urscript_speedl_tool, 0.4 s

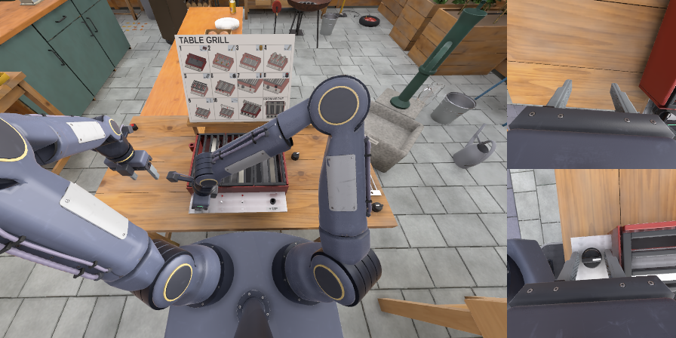R -190 593 236, -34 94 0, -2 -1 100, 44. L -385 553 314, 0 100 0, 100 0 2, 68. Base. Camera 1504, 0 85 53, 100 0 0

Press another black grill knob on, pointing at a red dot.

speedl(in_tool([0.013, 0.018, -0.118, 0.00, 0.00, 0.01]), a=5) # right
rq_move(154) # right
speedl(in_tool([0.000, 0.000, 0.000, 0.00, 0.00, 0.00]), a=5) # left
rq_move(98) # left
set_base([0.000, 0.000, 0.000])
